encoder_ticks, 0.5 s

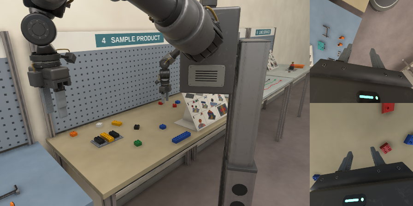R joints 75 80 -117 89 -49 -2 -63, 331 -622 76, -1 0 -100, -30 -95 0, 54. L joints 137 55 -136 117 -74 20 -147, 440 420 380, 0 0 -100, -93 36 0, 54. Torso joints 930. Base. Camera 53 870 575, 22 -92 -32, -97 -23 -3
2900,2954,719,3061,1495,2026,1327,54,3604,2674,502,3382,1208,2271,381,54,930,0,0,2048

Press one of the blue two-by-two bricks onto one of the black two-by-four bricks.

2818,2994,721,2796,1555,2225,1302,54,3603,2673,502,3381,1208,2271,381,54,930,0,0,2048
